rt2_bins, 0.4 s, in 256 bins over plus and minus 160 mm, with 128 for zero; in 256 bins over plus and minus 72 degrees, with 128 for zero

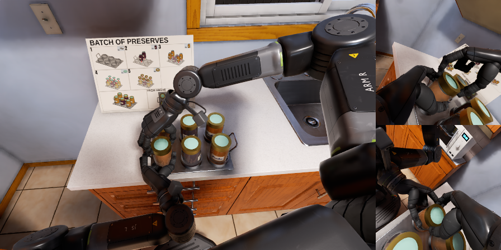R 379 -53 111, 1 0 -100, -8 100 -1, 54, tips 14 11 124, 24 80 125, 7 80 125, -10 43 56, -22 42 51. L 373 -51 69, 84 -49 -21, -51 -86 0, 59, tips 15 -10 124, 24 -84 125, 6 -83 125, -10 -42 56, -22 -42 51. Base. Head -20 50. Camera 63 -29 566, 61 -22 -76, -34 -94 0

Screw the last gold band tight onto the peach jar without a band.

0 128 128 127 128 129 90 151 128 128 128 128 128 128 128 128 128 128 128 128 128 128 128 128 128 128 128 128 128 138 128 128 128 128 128 128 128 128 128 128 128 128 128 128 128 128 128 128 128 128
